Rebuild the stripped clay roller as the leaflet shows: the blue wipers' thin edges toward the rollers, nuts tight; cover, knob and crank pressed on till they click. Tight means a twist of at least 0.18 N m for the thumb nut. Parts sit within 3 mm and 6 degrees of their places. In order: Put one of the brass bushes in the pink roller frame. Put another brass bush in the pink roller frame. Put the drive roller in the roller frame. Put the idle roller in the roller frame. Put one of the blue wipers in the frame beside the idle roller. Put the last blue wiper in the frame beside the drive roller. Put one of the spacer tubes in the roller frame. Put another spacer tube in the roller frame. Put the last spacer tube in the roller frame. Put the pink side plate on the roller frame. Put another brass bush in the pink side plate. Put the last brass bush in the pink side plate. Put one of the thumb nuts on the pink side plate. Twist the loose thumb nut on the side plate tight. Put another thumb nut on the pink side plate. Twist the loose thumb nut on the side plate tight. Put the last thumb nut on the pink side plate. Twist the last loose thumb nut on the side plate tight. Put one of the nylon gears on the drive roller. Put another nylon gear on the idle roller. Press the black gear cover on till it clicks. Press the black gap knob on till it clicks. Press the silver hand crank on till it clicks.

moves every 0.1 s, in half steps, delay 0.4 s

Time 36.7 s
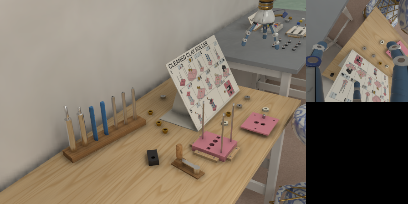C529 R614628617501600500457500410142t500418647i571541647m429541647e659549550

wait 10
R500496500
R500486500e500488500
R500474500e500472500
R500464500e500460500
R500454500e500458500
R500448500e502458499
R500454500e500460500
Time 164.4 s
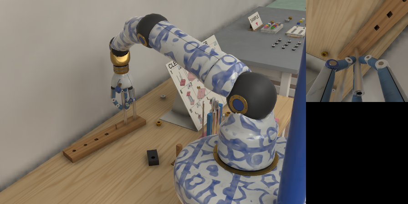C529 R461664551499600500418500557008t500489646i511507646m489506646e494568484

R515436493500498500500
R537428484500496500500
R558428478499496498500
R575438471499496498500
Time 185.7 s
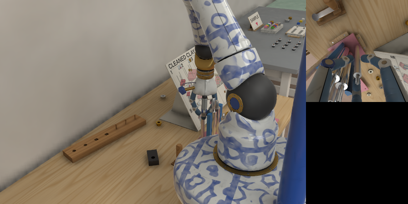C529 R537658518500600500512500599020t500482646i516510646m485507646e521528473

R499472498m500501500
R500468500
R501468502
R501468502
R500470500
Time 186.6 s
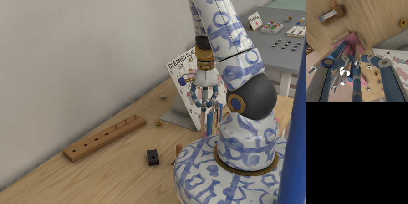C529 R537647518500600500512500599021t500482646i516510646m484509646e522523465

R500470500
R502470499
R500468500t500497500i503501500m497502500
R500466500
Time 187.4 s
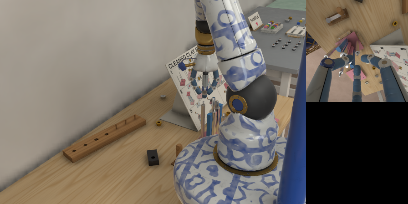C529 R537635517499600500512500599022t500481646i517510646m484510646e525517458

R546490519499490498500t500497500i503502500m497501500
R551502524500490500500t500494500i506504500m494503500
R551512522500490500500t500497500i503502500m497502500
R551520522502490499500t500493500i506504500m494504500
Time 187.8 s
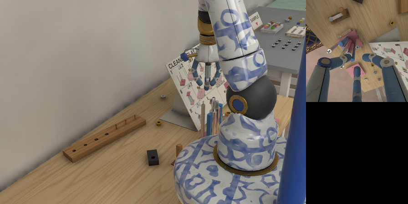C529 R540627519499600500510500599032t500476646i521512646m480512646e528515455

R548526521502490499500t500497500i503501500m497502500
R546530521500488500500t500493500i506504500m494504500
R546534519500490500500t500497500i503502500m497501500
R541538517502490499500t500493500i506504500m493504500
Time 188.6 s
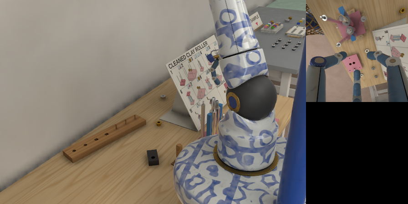C529 R561633528499600499494501600056t500464646i531518646m469518646e533522469

R536542514502490499500t500497500i502501500m498501500
R538542514502490499500t500492500i506504500m493504500
R536542516502490499500t500498500i502501500m498501500
R536544516500490500500t500493500i506504500m493504500
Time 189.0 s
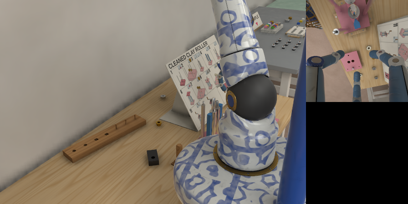C529 R569643531500600499486501599068t500458646i536521646m464521646e538527478

R536544516500490500500t500498500i502501500m498501500
R536542516502490499500t500493500i507504500m493504500
R536542516502490499500t500498500i502501500m498501500
R536544514502490499500t500493500i506504500m494504500
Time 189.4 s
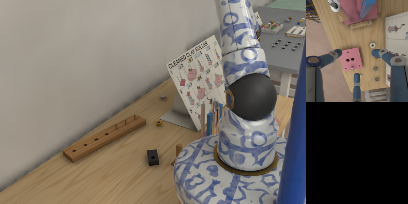C529 R577652534500600499478501598079t500452646i541524646m459524646e543534486

R536542514502490499500t500498500i502501500m498501500e526538523
R536540514502490499500t500493500i507504500m494504500e525538522
R534540515502490499500t500498500i502501500m498501500
R529536514502492499500t500493500i506503500m494503500
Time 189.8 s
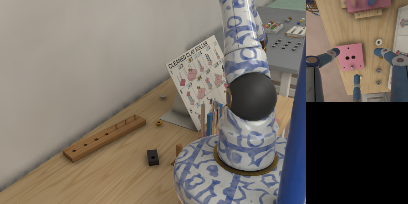C529 R585662538500600499471501596090t500447646i546526646m454526647e550542492

R526530511502494499500t500499500i501501500m499501500
R519522509502496499500t500494500i506503500m494503500
R514516506500496500500t500490500i509505500m491505500
R507508502t500485500i514508500m486508500
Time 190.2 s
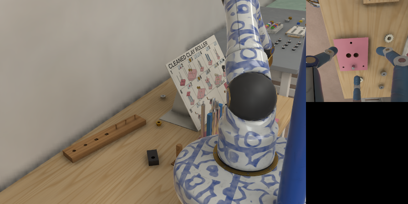C529 R593671541500600499463501593101t500441647i551529647m450529647e556551497

Rt500484500i514508500m486508500
R500500500502500499500t500490500
Ri504502500
hold
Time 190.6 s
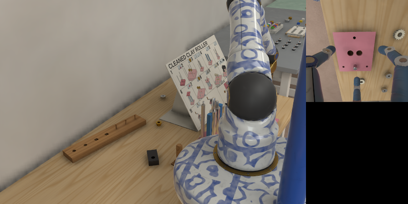C529 R598677543500600499460501591114t500435647i556532647m444532647e560556500

R500502500
R501520496
R504540493
R503544497
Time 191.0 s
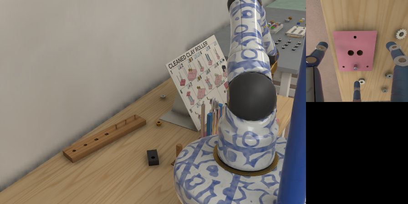C529 R598677543500600500459500591142t500419647i570540647m430540647e561556499

R502534499
R499518498
hold
hold
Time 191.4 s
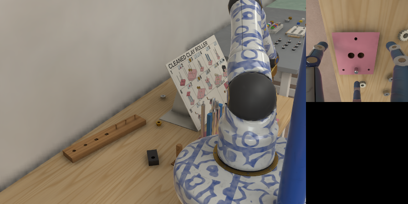C529 R598681542500600500459500591142t500419647i570540647m430540647e562559500

Rt500503500i498499500m502499500
Rt500505500i496498500m504498500
Ri496498500
Rt500504500i496498500m503498500
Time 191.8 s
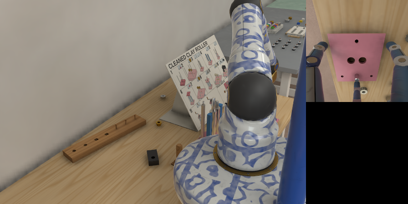C529 R598686542500600500459500591142t500419647i570540647m430540647e563562502

Rt500503500i496498500m503498500
Rm503498500
Rt500502500i497498500m503498500
Rt500498500i497498500m499501500
Rt500502501i497498501m503498501
Rt500510502i488493503m514492503
Rt500518503i478487503m524486503
R500500500t500520502i474485502m526485502
hold
Ri476484501
Ri477482501m521488502
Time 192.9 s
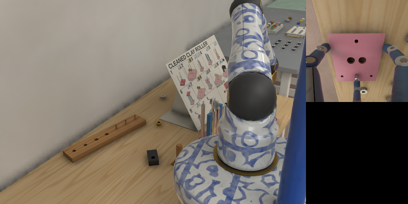C529 R598686542500600500459500591128t500427647i561535647m437536647e563562502

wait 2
R500480500
R500458500i478481501m522489501
R500432500t500519502i478480501m519491501
R500414500
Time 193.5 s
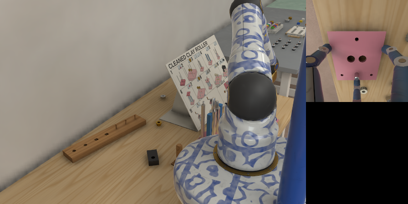C529 R599686542500600500459500591123t500429648i559536648m441534648e563562502

R499402498
R497398497498502501500e474442470
R488398493498510501500i477480501m517491501
R477402486498520501500
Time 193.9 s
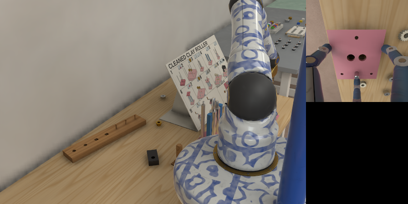C529 R598678542500600500459500591121t500428647i559535648m444533649e561556499

R463412476498534501500
R448422468498546501500
R433434460498556501500t501520502i478479501m516491501
R425446454498564501500
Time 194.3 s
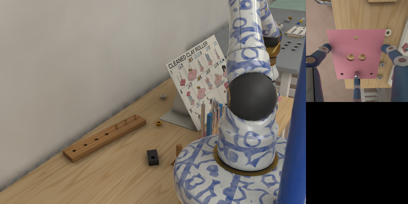C529 R597656542500600500463500593121t500428648i560535648m444533649e556542492

R420454451496570501500
R420458449496572501500e436464442
R418460450496570501500t501520502i478479501m515492501
R418462450496570501500t501520502
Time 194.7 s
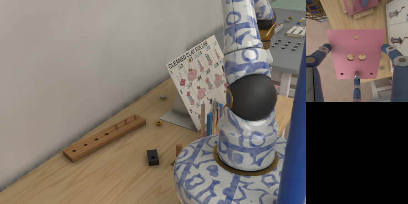C529 R586639535500600501494499600121t500428647i560534648m444533649e545530481

R418466450496572501500t501521502i479479501m514492501
R420474449498572499500t502521502
R427498453498564499500t502520502m513492501
R438524460498554501500t502520502e460504472
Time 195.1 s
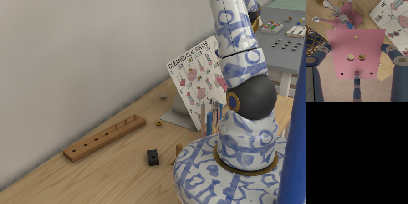C529 R569630524500600501546500589121t500428647i560534648m444532649e532520467

R462536478498534501500t502521502m512492501
R483538491498514501500t502521502i478479501
R497524497t502521502
Rt502520502m511493501
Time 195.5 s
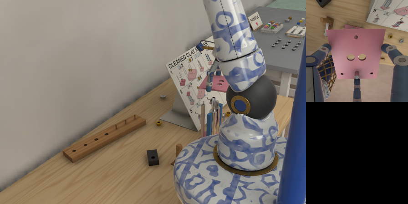C529 R552625513500600501584499554121t500428647i561534648m445533649e525515452

R499498498t502520502
Rt502521502
Rt502521502m510493501
R506498498500502500500t502521502
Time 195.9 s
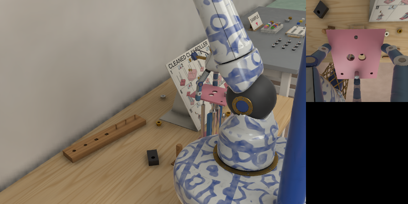C529 R547633510500600500592500540121t500428647i561534648m444532649e519518454

R509500495t502521502
R509506495t502521502i478478501m509494501
R507514496t502521502
R504522499t502521502i479478501
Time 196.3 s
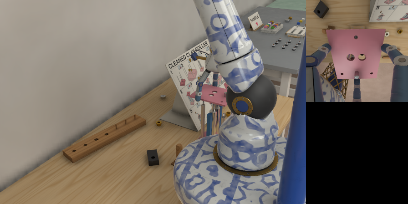C529 R546633510500600500592500540121t500428647i560534648m444532649e519518454

R502528499t502520502
R500528500t502520502
R500522500t502521502
Rt502521502i479477500
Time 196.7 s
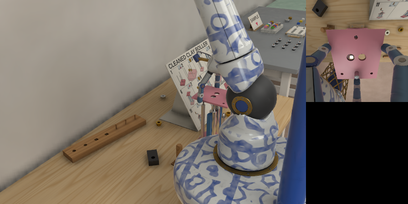C529 R548634509500600500592500539121t500428647i560534648m444532649e520518455

Rt502521502
R500498500t502521502
Rt502521502i480478501m508494501
Rt502521502
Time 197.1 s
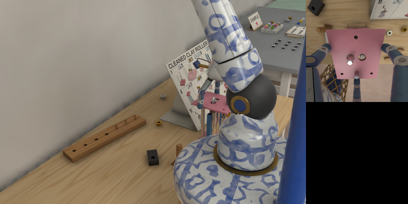C529 R548641509500600500592500540122t500428647i561533648m444532649e519521460

Rt502521502
Rt502521502i479478500
R500502500t502521502
R500506500t502521502
R500508500t502521502
R500508500t502521502i479478501
R500508500t502521502
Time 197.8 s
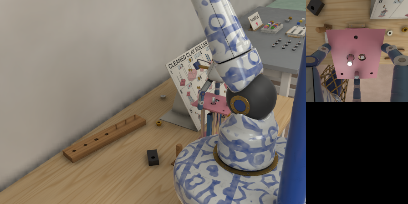C529 R548641509500600500592500539122t500428647i561533648m444532649e519521460

R500508500t502521502
R500506500t502521502
R500506500t502521502
R500508500t502521502
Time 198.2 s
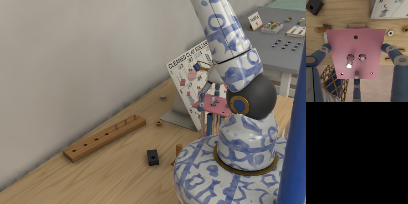C529 R548643509500600500592500540122t500428647i561533648m444532649e519521461

R500508500t502521502
Rt502521502
Rt502521502
R500498500t502521502
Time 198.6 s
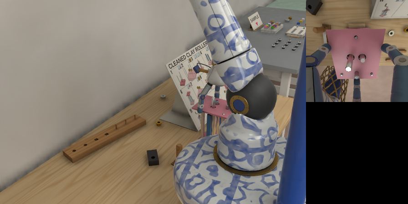C529 R548645509500600500592500539122t500428647i561533648m444532649e518522463

Rt502521502
R500500500t502521502
Rt502521502
Rt502521502m507494500
Rt502521502
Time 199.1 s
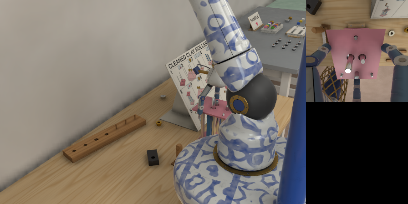C529 R548645509500600500592500539122t500428647i561533648m444532649e518523463

Rt501510502i489490502m504497501
Rt500501500i500500501m500500501
Rt500499500i501500500m499501501
Rt500498500i501500500
Rt500498500i501500500m499501500
Rt500498500i502500500m498501500
Rt500497500i504501500m497501500
Rt500497500i503501500m497501500
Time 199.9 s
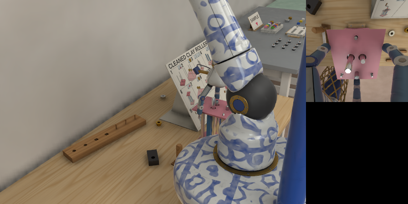C529 R548646509500600500592500540126t500426647i562535648m442533649e518523463

Rt500499500i501501500m496503499
Ri500501500m496503499
Rt500501500i500502499m496503498
Rm497502498
Rt500501500m498502499
hold
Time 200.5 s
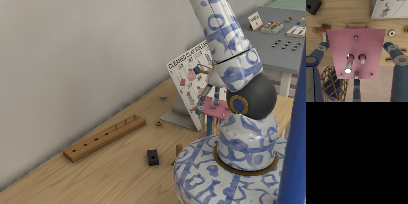C529 R548646509500600500592500540134t500422647i566536647m438535649e519523463

Rm499501500
R500492500
R500478500
R500468500
R499462498
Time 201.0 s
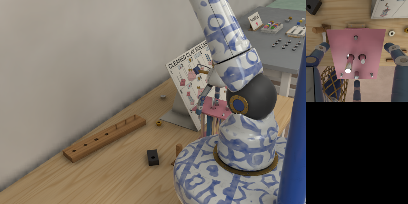C529 R548646509500600500592500540137t500423647i566538647m434538647e519523463

R500460500
R500460500
R495458504t500501500i499499500
R483456507500498500500t500506501i492495502m507496502
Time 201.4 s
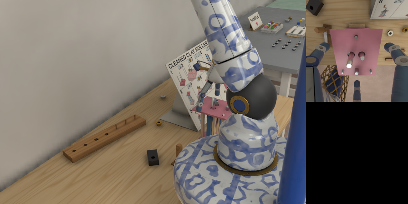C529 R548641509500600500592500539137t500423647i566538647m434539647e519521460

R467462514500496500500t500502500i498499500m501499500
R448472522500492500500t500504499i497498499m503498499
R437484526500490500500t500502499i498499499m501499499
R431494527500490500500i497498499m502498499
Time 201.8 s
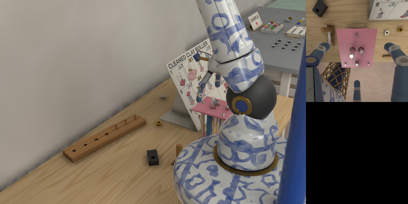C529 R548632510500600500592500539137t500424647i566538647m434539647e521517453

R430498530502490499500t500503500i495497500m504498500
R428500530502490499500t500503500m504498500
R430502530502490499500t500508500i495497500m504498500
R432504531502488499500t500508500i496498500m504498500e464524511
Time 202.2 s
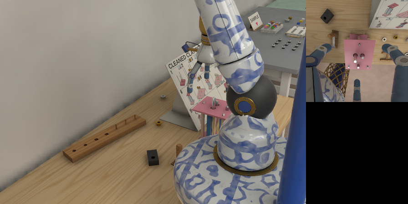C529 R538626514500600501590500544127t500428647i561535647m438536647e518516449

R433510533502488501500t500509500i495497500m504498500e463528516
R435518534502488501500t500506500i495497500m504498500
R440528537502488501500t500507500i495497500m508495500
R449538539502488499500i495497500m504497500
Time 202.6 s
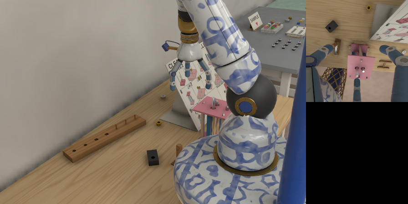C529 R522626520501600501586498551117t500433647i556532646m442534647e511520451

R457548538502486499500t500506500i495497500m507496500
R467556537502486501500i495497500
R476562537502488501500t500506500i495497500
R483566534502490501500i495498500m504497500
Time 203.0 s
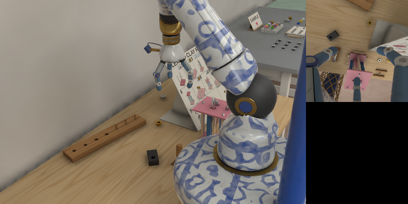C529 R508629528501600502581497559102t500442647i550529646m447531647e503527455

R489566533504490501500t500506500i495498500m504497500
R493568533504490501500i496498500m504497500
R493568533502490501500t500505500i496497500m504498500
R493568531502490499500t500505500i496497500m504498500
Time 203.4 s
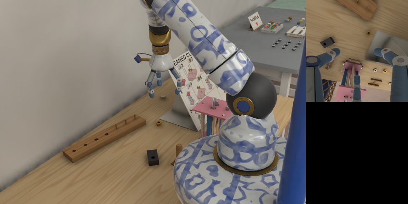C529 R500642536502600503574497567089t500449647i545526646m453527647e497538464

R495568531504490499500t500505500i496497500m508496500
R495570533504488501500t500505500i496498500m504498500
R495566531502490501500t500505500i496498500m508496500
R496558528502492499500t500505500i496498500m504497500
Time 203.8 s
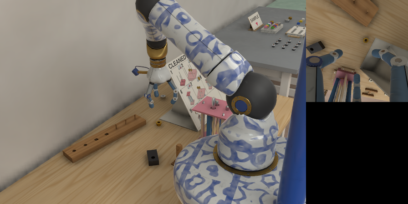C529 R498657543502600504569496572078t500455647i540523646m457524647e495548473

R497546524502492499500t500509500i492495500m508495500
R497536518502494501500t500512500i490494500m511494500
R499522511t500505500i490494500m510494500
R499508504t500505500i496498500m505497500
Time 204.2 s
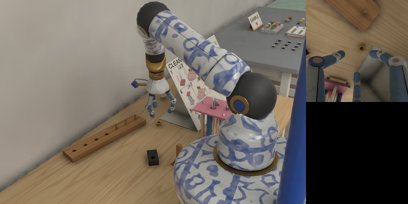C529 R496672550503600505563495578066t500461647i536520646m463521647e495561481

Ri496498500m504498500
R500500500t500506498i495497498m505497498
Rt500501500i499499500m502499500
R500510500i499500500
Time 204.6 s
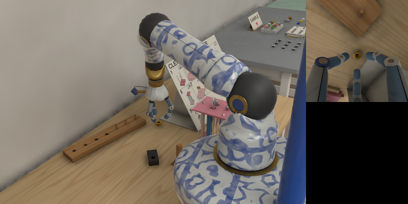C529 R495680554503600505560494580043t500472647i526515646m474515647e496568485

R502526501i501501501
R502534501
R500530500
R500520500
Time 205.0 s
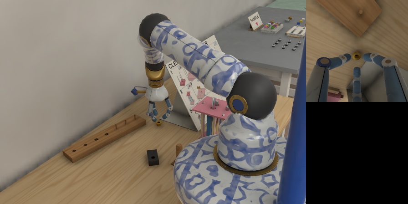C529 R495680554502600506560494580033t500476646i522512645m479512646e496568485

R500510500
hold
hold
Rt500505500i496498500m505497500
